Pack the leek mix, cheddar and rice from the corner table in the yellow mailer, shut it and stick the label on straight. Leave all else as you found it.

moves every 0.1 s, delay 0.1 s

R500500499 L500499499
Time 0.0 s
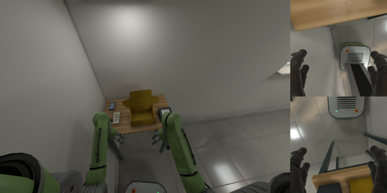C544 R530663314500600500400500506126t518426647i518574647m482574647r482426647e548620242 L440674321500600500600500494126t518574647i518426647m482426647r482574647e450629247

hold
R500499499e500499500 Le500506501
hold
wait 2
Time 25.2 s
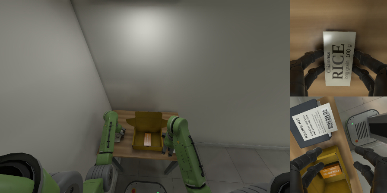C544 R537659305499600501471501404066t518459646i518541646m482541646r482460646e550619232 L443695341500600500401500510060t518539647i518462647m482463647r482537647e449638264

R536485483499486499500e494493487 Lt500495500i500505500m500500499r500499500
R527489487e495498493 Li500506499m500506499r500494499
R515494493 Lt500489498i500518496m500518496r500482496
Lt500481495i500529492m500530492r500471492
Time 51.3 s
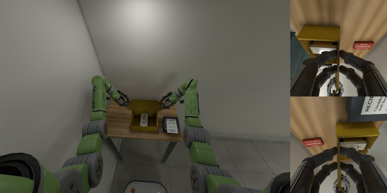C544 R533642374442581506488499401000t518493646i518506646m482505646r482492646e558612297 L463642378558581500499500600000t519506647i518493647m482493646r482507646e439611305

R499498489501522500500t500514493i500481489m500477486r500515493e495531479 L501499488500478499500e502512487
R497498489500524500500t500514493i500483490m500478487r500514494e497520490 L502499488500477499500e505518472
R496499489500524500500t500513494i500484491m500479488r500513494e495509491 L503499489501476499500e507521472
R495499490501524500500i500485492 L504499490500477499500
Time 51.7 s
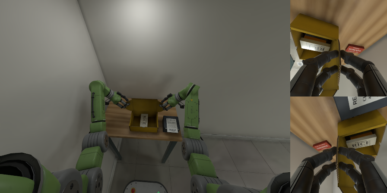C544 R532640371447581525457500410000t518492647i518506645m482505646r482492646e556623288 L463640375555581520467499594000t519507647i518494647m482493647r482507646e441618294

R494500490501524501500t500513494m500480489r500513495 L505500490499477499500i500517492m500517491
R493500491500524501500i500486493r500512495 L506499490500476499500
R493500491500524501500 L507500490500476499500
R492499492500524501500 L508500492500477499500
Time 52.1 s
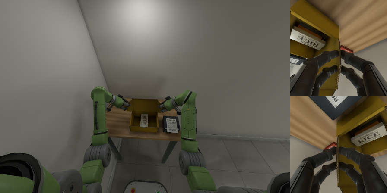C544 R530641368460581543428501431000t518492647i518506645m482505647r482491646e552630276 L465640372544581538436499577000t519507647i518494647m482492647r482506646e445626282

R492499493500524501500t500512494i500487493 L508500493500477499500
R491499494500524501500 L509500493501476499500
R491500495500523501500 L509500493501476499500t500487493i500516492r500487493
R490501494502523501500 L509501493502477499500
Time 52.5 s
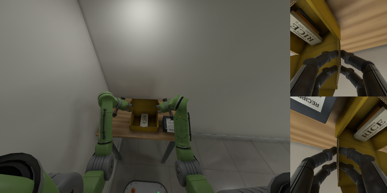C544 R527641366475581554410501457000t518492647i518506646m482505647r482491646e547634269 L468641370531581550416499553000t519507647i518494647m482492647r482506646e450630273

R490501493504523501500 L509501493504478498500
R490501492505522501500 L509502491506479498500
R491503492507519501500 L508504490508481498500
R492505490510516501500 L506506489511484497500
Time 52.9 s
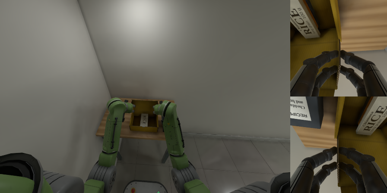C544 R523641363496577564400501493000t518492647i518506646m482505647r482491646e543637263 L471641367511577563402499519000t519507647i518494647m482492647r482506646e453634264

R494507488513514501500 L505508488513487497500
R495509487516510501500 L503510487516490497500
R497512486519506501500 L502513486518493497500i500515493m500518491r500488494
R498515485521503501500 L500516485521496497500
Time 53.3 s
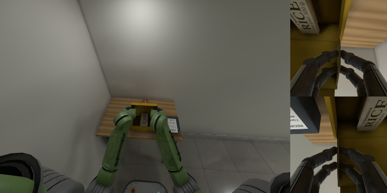C544 R521644360508565576401500510000t518492647i518506646m482505647r482491646e543642251 L473644363502564577400501502000t518507647i518494647m482492647r482506646e452639250

R499517485522502500500 L498519486523499498500
R500519487523501499500 L498520487524500499500
R500520488523500499500 L498520489523500499500
R500517491519499500500i500488494m500480489 L499518491519500499500
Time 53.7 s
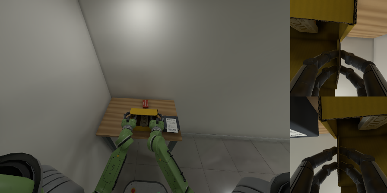C544 R520651354511533594401497513000t518492647i518506645m482506647r482492646e553646234 L473651357501533595400504500000t518507647i518494647m482492647r482506646e444642230

R500513494513499500500 L500514494514500499500
R500508497507500500500 L500508497507500499500
hold
hold
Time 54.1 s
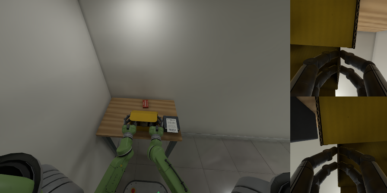C544 R520655352511517598401495511000t518492647i518506646m482505647r482492646e557647228 L473655355502517599400505501000t518507647i518494647m482493646r482506646e440643223

hold
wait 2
L500501502
L500501503
hold
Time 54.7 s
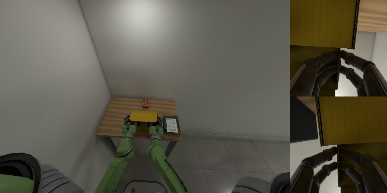C544 R520655352511517598401495512000t518492647i518506646m482505647r482492646e557647228 L473655355502517599400504501000t518507647i518494647m482493646r482506646e441644223

hold
Rt500511495i500489495m500482491r500511495 Li500515494m500519490
Rt500505498i500495498m500492496r500505498
Rt500499500i500501500m500501500r500499500
Rt500499500
Rt500499500i500502500m500501500r500498500
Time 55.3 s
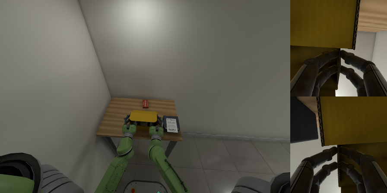C544 R520655352511517598401495512000t518491647i518507646m482507647r482491646e557647228 L473655356502517599400504501000t518507647i518494647m482493646r482506646e441644224

Rt500499500i500502500m500501500r500498500
Rt500497500i500504500m500503500r500496500
Rt500491499i500510500m500512499r500491500
Rt500484498i500515500m500516499r500486500
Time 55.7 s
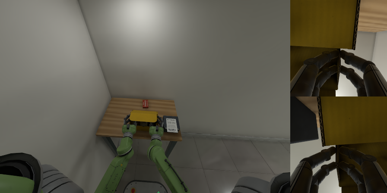C544 R520655352511517598401495512005t518488648i518509646m482508647r482488646e557647228 L473655356502517599400504501000t518507647i518494647m482493646r482507646e441644224

Rt500480498i500519501m500519500r500483500
Rt500486500i500516501m500516500r500485500
hold
Rt500499501i500505500
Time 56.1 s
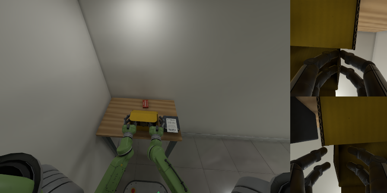C544 R520655352511517598401495512044t518468646i518528647m482528647r482472647e557647228 L473655356502517599400504501000t518507647i518494647m482493646r482507646e441644224

hold
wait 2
R500499499
R500499498
R499499497
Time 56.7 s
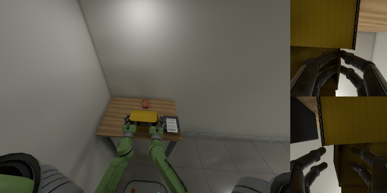C544 R520655352511517598401495512050t518467647i518533647m482533646r482467646e557647228 L473655356502517599400504501000t518507647i518494647m482493646r482507646e441644224

R499499493
R499498488
R498498484
R498496482
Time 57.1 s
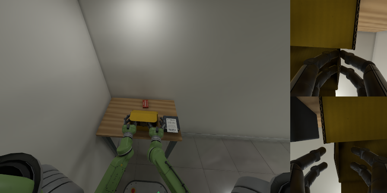C544 R520655349511517598401495512050t518467647i518533647m482533646r482467646e559646226 L473655356502517599400504501000t518507647i518494647m482493646r482507646e441644224

R497495479498499498500
R496492478494498495500
R495487475488497488500
R494481472483495481500e507498504
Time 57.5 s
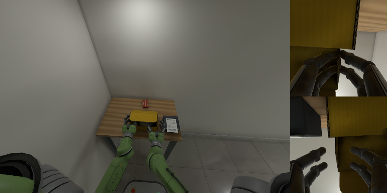C544 R518652340510521597401499510050t518467647i518533647m482533646r482467646e565645223 L473655356502517599400504501000t518507647i518494647m482493646r482507646e441644224

R491477472480491477500e500500510
R489476475478488475500
R487475483477486475500
R484474490477484475500
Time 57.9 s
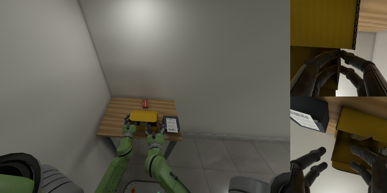C544 R515643328509544589405532494050t518467647i518533647m482533646r482467646e565643227 L473655356502517599400504501000t518507647i518494647m482493646r482507646e441644224

R481474501478481476500
R480476511478479478500
R481478519478477479500
R482481525479475480500
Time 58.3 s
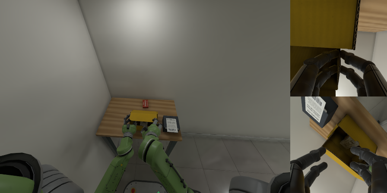C544 R507634327507568573428554456050t518467647i518533647m482533646r482467646e547639241 L473655356501517599400504501000t518507647i518494647m482493646r482507646e441644224

R483485530480474482500
R484489533482473485500
R487493532486476488500
R490498528491481491500
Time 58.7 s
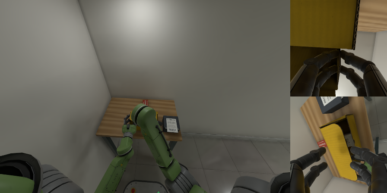C544 R500628339504586551468549419050t518467647i518533647m482533646r482467646e533624261 L473655356501517599400504501000t518507647i518494647m482493646r482507646e441644224

R493505518495486494500
R497511508499491497500
R499511502501495498500
R500508499 L500500499
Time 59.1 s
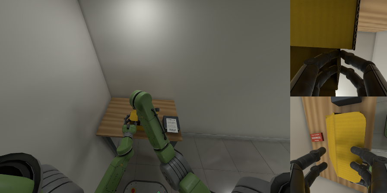C544 R496629347503590543491543410050t518467647i518533647m482533646r482467646e529618269 L473655356502517599400504501000t518507647i518494647m482493646r482507646e441644223

R500505498
hold
Ri500501500
hold
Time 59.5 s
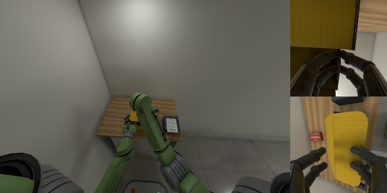C544 R496632347503590543493543410050t518467647i518532647m482533646r482467646e529620268 L473655356502517599400504501000t518507647i518494647m482493646r482507646e441644223

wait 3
R500500500
hold
Ri500501500
hold
hold
Lt500491496i499510496m499513494r499492497
Lt500498499i500502499m500503499r500498499
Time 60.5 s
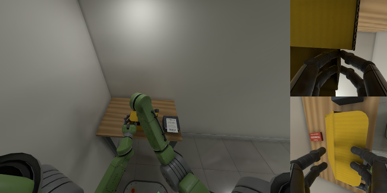C544 R496632347503590543493543410050t518467647i518533646m482533646r482467646e529620268 L473655356502517599400504501000t518507647i518494647m482493646r482507646e441644223

Lt500501500i500499500m500499500r500501500
Ri500502501 Lt500501500i500498500m500499500r500501500
Lt500501500i500498500m500498500r500502500
Lt500502500i500497500m500498500r500502500
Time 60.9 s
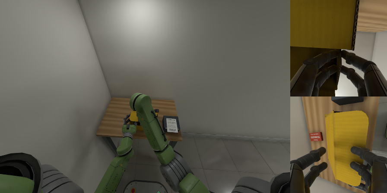C544 R496632347503590543493543410050t518467647i518533647m482533646r482467646e530620268 L473655356501517599400505501002t518510647i518492647m482491647r482508646e441644223

Lt500506499i500491500m500493500r500507500
Ri500501500 Lt500512498i500487499m500488499r500512500
Lt500516499i500484499m500484500r500517500
Lt500516500i500483499m500482500r500519500
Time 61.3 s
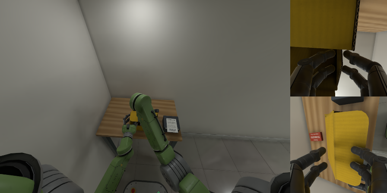C544 R496632347503590543493543410051t518467647i518533647m482533646r482467646e529620268 L473655356501517599400505501021t518519646i518483647m482482646r482517646e441644223

Lt500516500i500482500m500482500r500519500
Lt500516500i500481500m500482500r500519500
Lt500517500i500481500m500481500r500519500
Lt500517500i500481500m500481500r500519500
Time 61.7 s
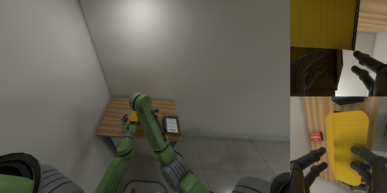C544 R496632347503590543493543410051t518467647i518533647m482533646r482467646e529620268 L473655356501517599400505501063t518540646i518461647m482461647r482540646e441644223

Lt500515500i500484500m500484500r500516500
hold
Ri500500499 Lr500504500
hold
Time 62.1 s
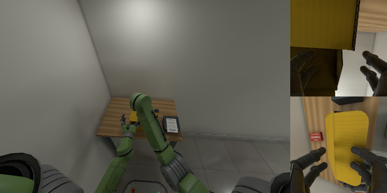C544 R496632347503590543493543410051t518467647i518533647m482533646r482467646e529620268 L473655356501517599400505501098t518557646i518443647m482443647r482558647e441644223

hold
hold
Ri500500501
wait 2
R501500499
